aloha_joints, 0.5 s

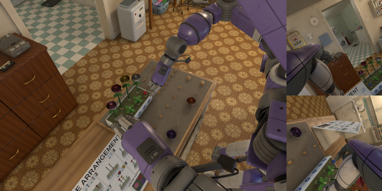R joints 116 40 -109 108 92 -32 -40, 490 -18 224, 43 4 -90, -14 99 -2, 47, tips 15 4 124, 15 90 125, 6 44 74, -10 40 66. L joints 104 116 -51 124 125 -52 -6, 343 350 502, 40 -27 -88, -83 29 -47, 96, tips 15 12 123, 21 -106 124, 4 -106 125, -13 -107 122. Torso joints 486. Base. Camera 223 503 909, 33 -52 -78, -88 -46 -7
[1.809, 2.019, -0.898, 2.166, 2.185, -0.905, -0.103, 1.00, 0.015, 0.012, 0.123, 0.021, -0.106, 0.124, 0.004, -0.106, 0.125, -0.013, -0.107, 0.122, 2.033, 0.702, -1.901, 1.893, 1.603, -0.559, -0.699, 0.49, 0.015, 0.004, 0.124, 0.015, 0.090, 0.125, 0.006, 0.044, 0.074, -0.010, 0.040, 0.066, 0.486, 0.000, 0.000, 0.000]

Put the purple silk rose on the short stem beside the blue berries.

[1.809, 2.020, -0.899, 2.166, 2.185, -0.904, -0.104, 1.00, 0.015, 0.012, 0.123, 0.021, -0.106, 0.124, 0.004, -0.106, 0.125, -0.013, -0.107, 0.122, 1.779, 0.562, -1.849, 2.137, 0.718, -0.783, 0.290, 0.49, 0.015, 0.004, 0.124, 0.015, 0.089, 0.125, 0.006, 0.044, 0.074, -0.010, 0.040, 0.066, 0.486, 0.000, 0.000, 0.000]
